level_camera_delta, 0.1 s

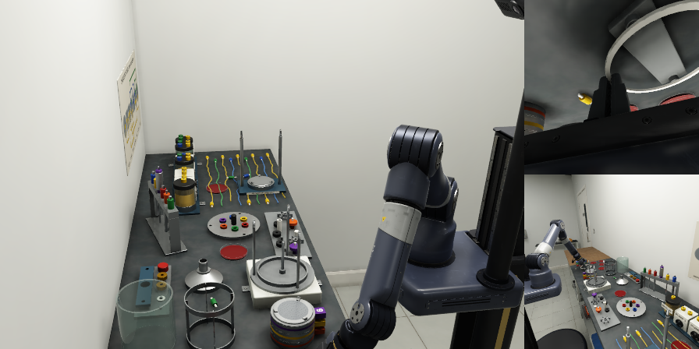R 108 833 797, -48 88 4, -9 0 -100, 3. Base. Camera 1713, 0 39 92, 100 0 0

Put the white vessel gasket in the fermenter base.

R500489500499500500499 B500500500
